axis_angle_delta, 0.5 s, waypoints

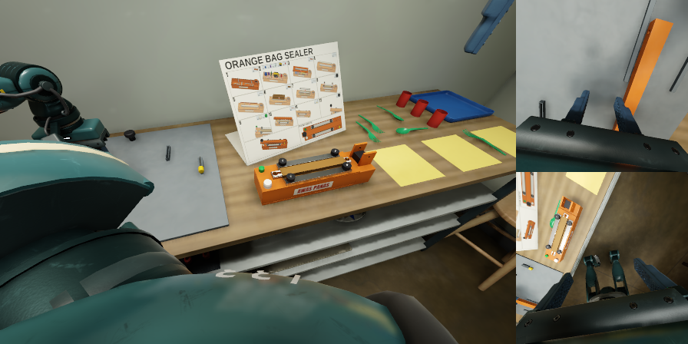R 411 -65 384, 0 0 -100, 0 -100 0, 110. L 160 574 85, -1 0 -100, -76 65 0, 46. Base. Head 34 46. Camera 96 46 431, 57 39 -72, 57 -82 0

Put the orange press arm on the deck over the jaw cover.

right position: 0.0 0.0 0.0
left position: -4.4 6.1 -0.8; rotation: 0.90 0.43 0.08 0.3
